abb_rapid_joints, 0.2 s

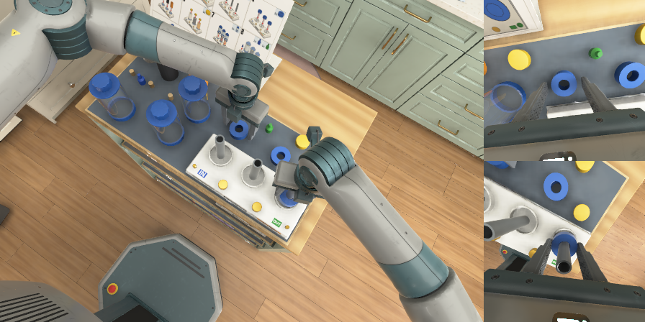R joints 78 42 -84 113 81 -92 51, 550 -200 95, -1 0 -100, 34 -94 0, 55. L joints 88 14 -106 81 90 -74 67, 652 23 38, 0 0 -100, 0 -100 0, 75. Torso joints 805. Base. Camera 350 -139 785, 28 13 -95, 55 -83 5
T_ROB_R: MoveAbsJ [77.6,42.3,-83.6,113.2,81.0,-92.0,50.6], vmax, fine, tool0;
T_ROB_R: g_MoveTo 55.0;
T_ROB_L: MoveAbsJ [87.8,13.6,-105.8,81.0,90.2,-73.5,67.4], vmax, fine, tool0;
T_ROB_L: g_MoveTo 75.4;
Set_torso [804.9];
Set_base [0.0,0.0,0.0];

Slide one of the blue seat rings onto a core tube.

T_ROB_R: MoveAbsJ [75.3,42.4,-84.5,113.0,78.0,-90.1,50.1], vmax, fine, tool0;
T_ROB_R: g_MoveTo 45.1;
T_ROB_L: MoveAbsJ [87.5,13.6,-105.9,80.8,89.9,-73.2,67.4], vmax, fine, tool0;
